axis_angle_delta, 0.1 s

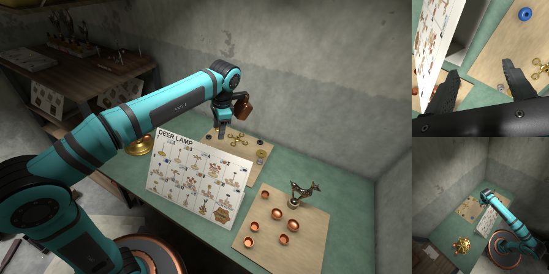R 504 -293 308, 0 1 -100, 89 45 1, 59. Camera -76 -372 805, 72 16 -67, 24 -97 2

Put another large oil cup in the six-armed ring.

position: -2.4 -6.6 -0.1; rotation: -0.29 0.11 -0.95 2.1
